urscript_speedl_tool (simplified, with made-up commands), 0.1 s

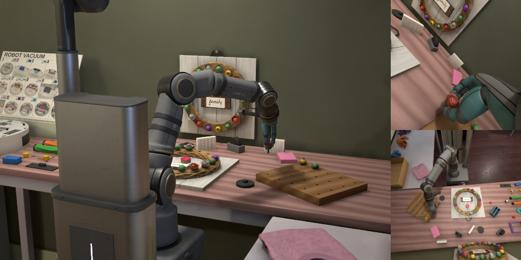R 240 497 1734, 0 100 0, 40 0 92, 22, tips 13 21 104, 20 56 105, 5 55 105. Base. Camera 1381, 0 25 97, 100 0 0

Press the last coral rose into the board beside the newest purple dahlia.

speedl(in_tool([0.233, -0.010, 0.002, 0.01, 0.00, 0.25]), a=5)
rq_move(233)
set_thumb([0.000, 0.000, 0.000])
set_index([0.000, 0.000, 0.000])
set_middle([0.000, 0.000, 0.000])
set_base([0.000, 0.000, 0.00])
